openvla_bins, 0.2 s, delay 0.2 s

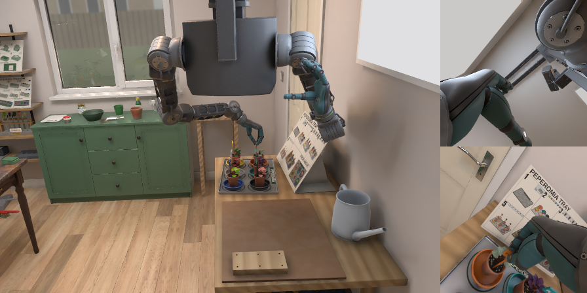R 188 -22 1857, 15 96 26, 99 -15 -3, 0, tips 15 40 123, 21 53 125, 6 53 126, -12 47 122. L 234 -204 1090, -90 -28 -34, -40 83 39, 96, tips 15 12 123, 21 -106 124, 4 -106 125, -13 -107 122. Base. Camera 1688, -4 -93 -36

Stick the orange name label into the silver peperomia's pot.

128 124 126 128 128 128 0 128 128 128 128 128 128 128 128 128 128 128 128 128 128 128 128 128 128 255 128 128 128 128 128 128 128 128 128 128 128 128 128 128 128
